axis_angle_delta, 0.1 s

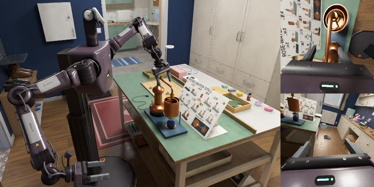R 226 -541 963, 90 40 -18, 44 -84 32, 110. L 482 99 1102, 29 0 -96, -85 -46 -25, 69. Base. Camera 476 -1133 1634, -12 89 -45, 99 12 -3

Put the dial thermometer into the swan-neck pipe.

right position: 0.0 0.0 0.0; rotation: -0.92 -0.40 -0.03 0.1
left position: -0.6 0.2 2.8; rotation: -0.63 -0.15 0.77 0.7
base: 0.0 0.0 0.0
